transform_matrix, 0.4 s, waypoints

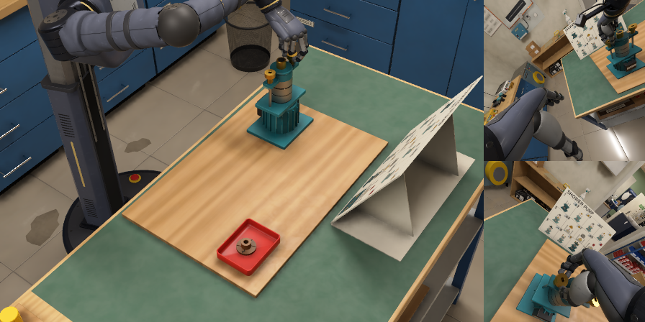R 579 17 235, -1 1 -100, 92 -38 -1, 17, tips 8 31 123, 24 63 125, 6 64 124, -10 40 63, -21 39 57. L 392 328 331, 0 0 -100, -99 17 0, 96, tips 15 12 123, 21 -106 124, 4 -106 125, -13 -107 122, -28 -104 102. Base. Camera 908 -1399 1261, -23 68 -70, 96 29 -3
right matrix: 0.382 0.924 -0.006 0.579 0.924 -0.382 0.007 0.017 0.004 -0.008 -1.000 0.235; gripper: 0.017; thumb: 0.008 0.031 0.123; index: 0.024 0.063 0.125; middle: 0.006 0.064 0.124; ring: -0.010 0.040 0.063; little: -0.021 0.039 0.057
left matrix: -0.170 -0.985 -0.003 0.392 -0.985 0.170 0.002 0.328 -0.002 0.004 -1.000 0.331; gripper: 0.096; thumb: 0.015 0.012 0.123; index: 0.021 -0.106 0.124; middle: 0.004 -0.106 0.125; ring: -0.013 -0.107 0.122; little: -0.028 -0.104 0.102
base: 0.000 0.000 0.000

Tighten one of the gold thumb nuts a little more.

right matrix: 0.896 0.445 0.000 0.579 0.445 -0.896 0.004 0.017 0.001 -0.003 -1.000 0.236; gripper: 0.001; thumb: 0.019 0.056 0.114; index: 0.022 0.051 0.121; middle: 0.006 0.051 0.119; ring: -0.009 0.040 0.058; little: -0.020 0.040 0.054
left matrix: -0.170 -0.985 -0.004 0.392 -0.985 0.170 0.002 0.328 -0.001 0.004 -1.000 0.331
